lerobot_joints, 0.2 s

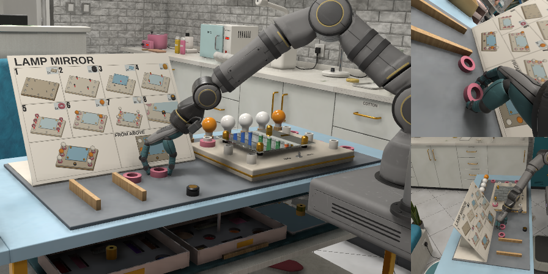R joints -25 44 20 89 -31 13 17, 470 382 861, -1 0 -100, 69 73 0, 33, tips 12 13 104, 21 59 105, 5 58 105. Torso joints 537. Base. Camera -549 951 1234, 80 -55 -24, -56 -83 4
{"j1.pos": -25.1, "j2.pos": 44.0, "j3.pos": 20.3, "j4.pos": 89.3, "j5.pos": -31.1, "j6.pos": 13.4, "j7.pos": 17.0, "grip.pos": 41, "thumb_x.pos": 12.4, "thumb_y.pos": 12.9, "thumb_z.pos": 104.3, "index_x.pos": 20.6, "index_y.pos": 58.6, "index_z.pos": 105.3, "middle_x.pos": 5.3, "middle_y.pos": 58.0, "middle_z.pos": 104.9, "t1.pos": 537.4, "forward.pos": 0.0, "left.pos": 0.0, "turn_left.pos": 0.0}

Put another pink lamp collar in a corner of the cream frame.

{"j1.pos": -23.6, "j2.pos": 42.2, "j3.pos": 22.0, "j4.pos": 90.0, "j5.pos": -30.5, "j6.pos": 15.0, "j7.pos": 16.1, "grip.pos": 22, "thumb_x.pos": 13.6, "thumb_y.pos": 27.2, "thumb_z.pos": 102.2, "index_x.pos": 19.0, "index_y.pos": 49.2, "index_z.pos": 102.6, "middle_x.pos": 5.3, "middle_y.pos": 52.0, "middle_z.pos": 103.6, "t1.pos": 537.5, "forward.pos": 0.2, "left.pos": -0.2, "turn_left.pos": 0.0}
